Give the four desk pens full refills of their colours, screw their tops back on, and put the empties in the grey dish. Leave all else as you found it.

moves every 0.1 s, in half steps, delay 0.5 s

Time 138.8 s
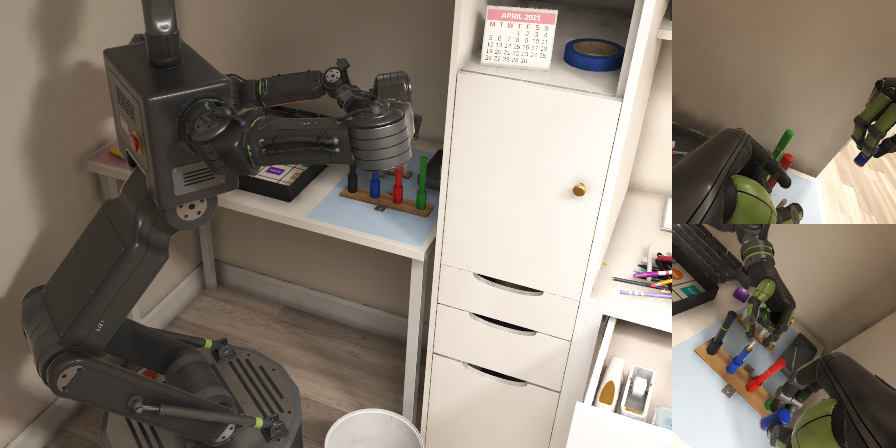C533 R530698631500600500527500596007t516536623i523558625m506558625r490543556l478542551e516639533 L523714666495547412400500505008t515469625i515437625m506457575r490460566l478461560e427705719

hold
R496496502 L498496502
L496496504
R496496502
hold
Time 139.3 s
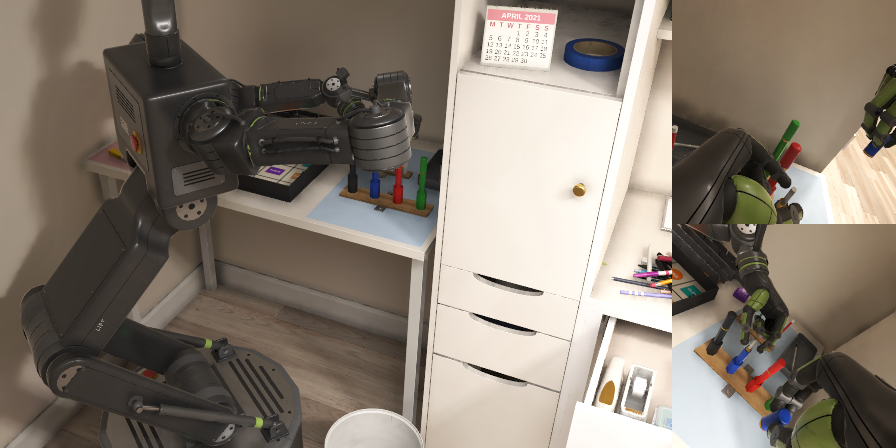C533 R530698631500600500527500596007t516536623i523558625m506558625r490543556l478542551e516639533 L523718666496547412400500505008t515469625i515437625m506457575r490460566l478461560e426706718

hold
R498498500 L498500498t500495500i500503500
L500500498t500494500i501505500
L500500498t500494500
Lt500495500i501505500
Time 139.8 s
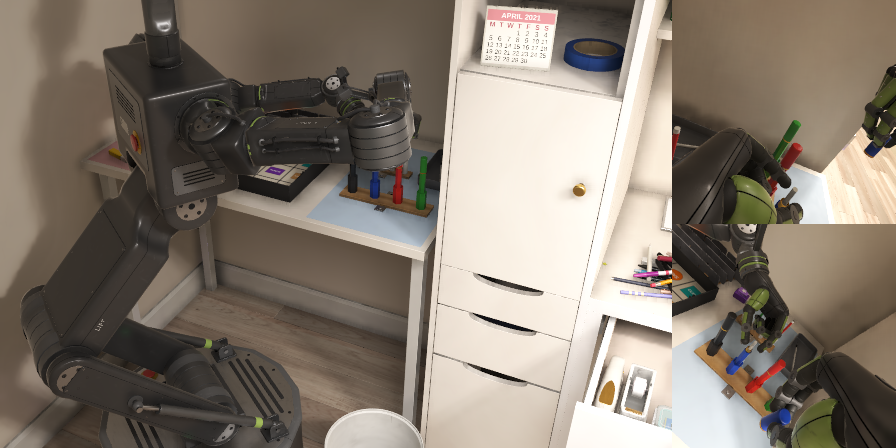C533 R530698631500600500527500596007t516536623i523558625m506558625r490543556l478542551e516639533 L523717667496547412400500505008t515469625i515437625m506457575r490460566l478461560e426706718

Lt500495500i500505500
L498494500t500495500i500505500
L498476500t500497499i500502499
L496452500t500493497i501506497m500500498r500500498l501500498
L496424500i501507497m500500497r500500497
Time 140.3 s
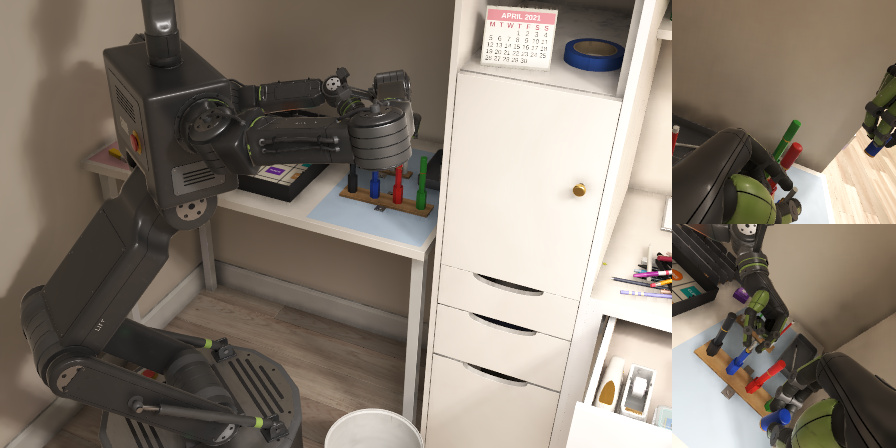C533 R530698631500600500527500596007t516536623i523558625m506558625r490543556l478542551e517639533 L523718666495547412400500505000t515463625i516441625m506457575r490460566l478461560e426706718

L498402500t500493498i501508498m500500497r500500497l501500497
L498390500508502499500t501493498m500500497r500500497e525440527
L502392500518504498500m500500497r500500497l500500498e533426527
L519412504544510497500m500500497r500500497l500500498
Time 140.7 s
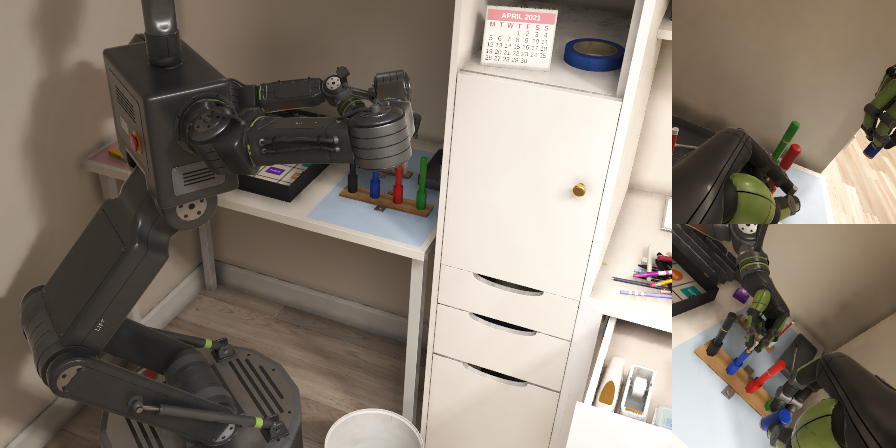C533 R530698631500600500527500596007t516536623i523558625m506558625r490543556l478542551e517639533 L523715666496547412400500505000t515461625i516443626m506457575r490460566l478461560e427704719

L539438510570514494500
L566466519581516489500m500500497r500499498l500499498
L583492527583516487500
L583506527585516483500
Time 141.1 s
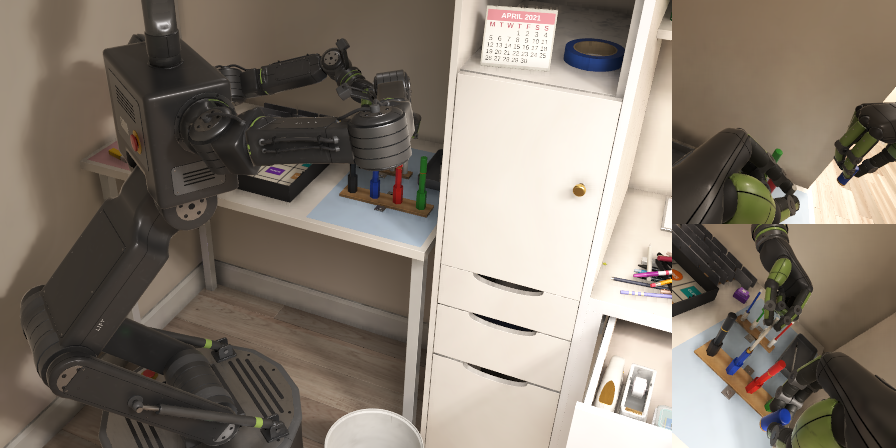C533 R530698631500600500527500596007t516536623i523558625m506558625r490543556l478542551e517639533 L523694667495551414400500506000t515460625i516444626m507456570r490460562l479461557e432692724

L575512526582516481500m500499499r499499499l500499499
L567528523576516479500
L559546520564514481500
L553570520539508488500
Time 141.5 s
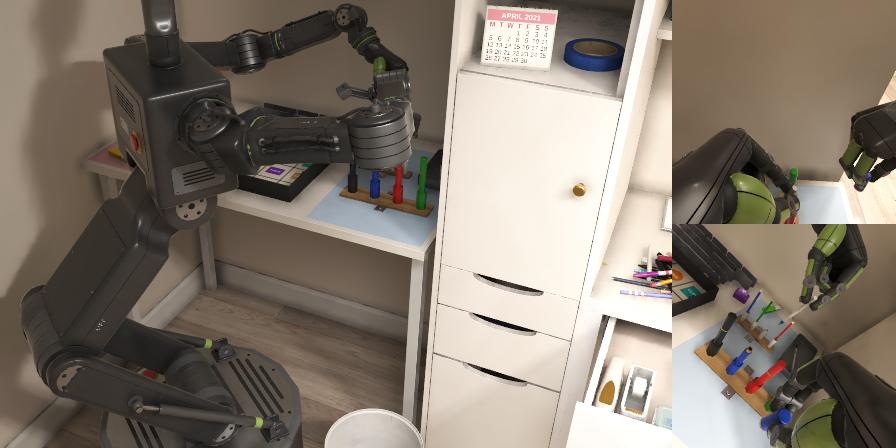C533 R530698631500600500527500596007t516536623i523558625m506558625r490543556l478542551e516639533 L534685671492586449401500516000t515460625i516444626m507456567r491459560l479460554e449669719

L549588523
L541602522
L532604517e510544467
L523604511e508540467
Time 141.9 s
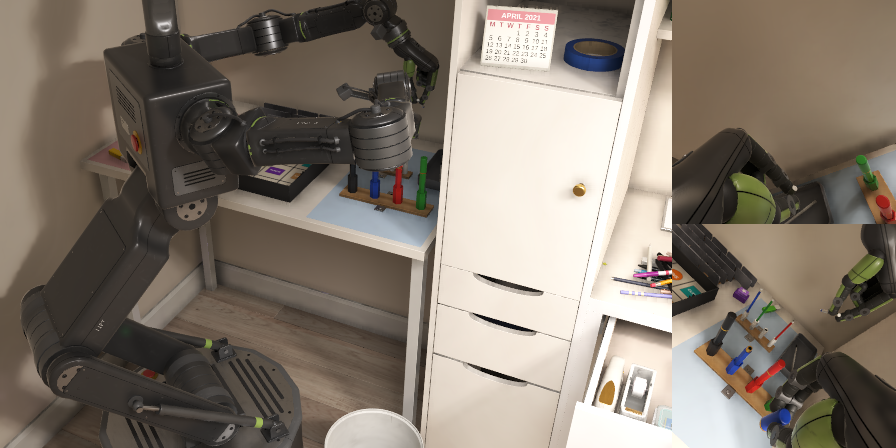C533 R530698631500600500527500596007t516536623i523558625m506558625r490543556l478542551e516639533 L551690679501600505404499528000t515460625i516444626m507455566r490458559l478459553e459660708

L517598508e512538462
L513574507e510522465
L507548505
L502520502
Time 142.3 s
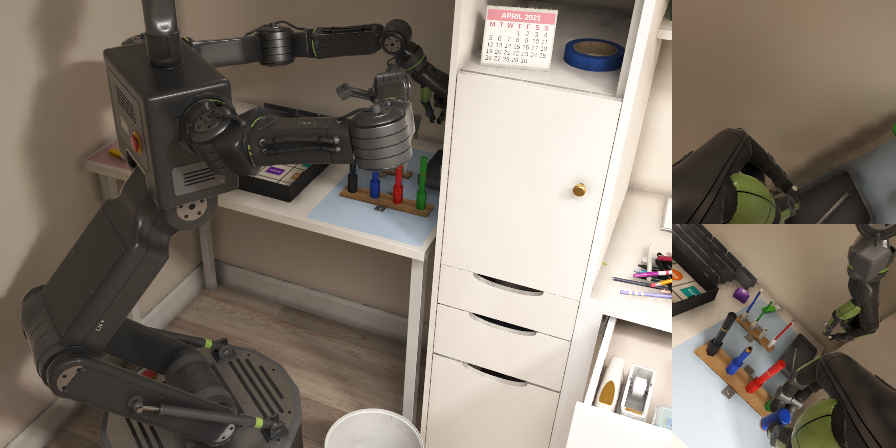C533 R530698631500600500527500596007t516536623i523558625m506558625r490543556l478542551e516639533 L561708684504598517405499530000t515460625i516444626m507455566r490458559l478459553e464667700

hold
L496498500500500498500
hold
hold
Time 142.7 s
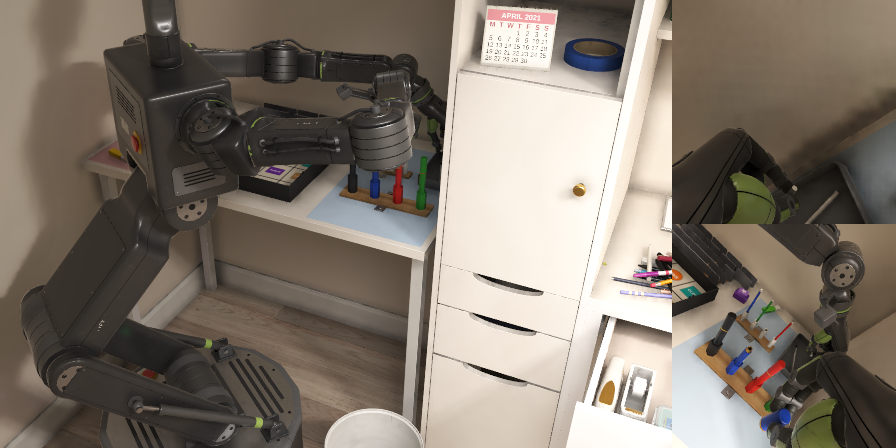C533 R530698631500600500527500596007t516536623i523558625m506558625r490543556l478542551e516639533 L565726686504598517405499530000t515460625i516444626m507455566r490458559l478459553e466672694

L498512500
L498528500500498500500t501494498i501506498
L496544498i501505498m500501501l501501501
L496548496500498500500r500500501
